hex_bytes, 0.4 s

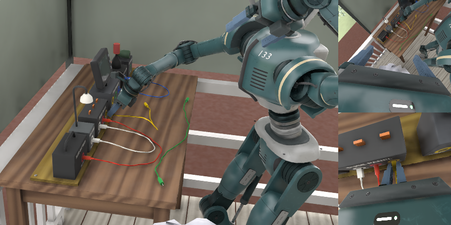R -171 873 1636, -56 82 7, 12 0 99, 11. L 220 346 1099, -54 67 51, 84 39 37, 110. Base. Camera 1747, 3 46 89, 100 -7 0

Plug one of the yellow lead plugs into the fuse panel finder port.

7F58017FB800800800FF2800800800800800800000800800800
